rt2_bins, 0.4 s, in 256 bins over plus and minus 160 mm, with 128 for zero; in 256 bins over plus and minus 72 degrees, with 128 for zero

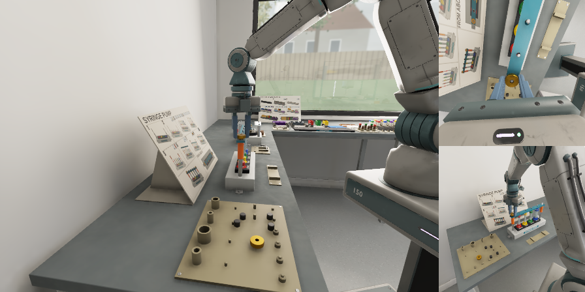R 492 -229 194, 0 1 -100, -100 2 0, 28. Camera 679 421 338, -17 -95 -26, -98 18 -1

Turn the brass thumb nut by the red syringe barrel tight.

0 128 127 128 127 128 46 255
